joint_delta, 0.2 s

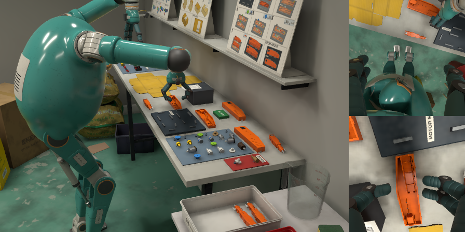R joints 82 65 -68 115 80 -83 -92, 443 -196 35, 1 0 -100, -94 35 -1, 48, tips 0 -33 130, 12 32 131, -12 32 131. L joints 131 33 -63 107 -63 97 18, 298 -60 311, 0 0 -100, 0 -100 0, 126, tips 0 75 145, 12 -74 147, -12 -74 147. Torso joints 431. Base. Camera -385 -1627 661, 45 80 -39, 87 -50 -2

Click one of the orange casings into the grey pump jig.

R499493496494495499496501t500500500i500500500m500500500
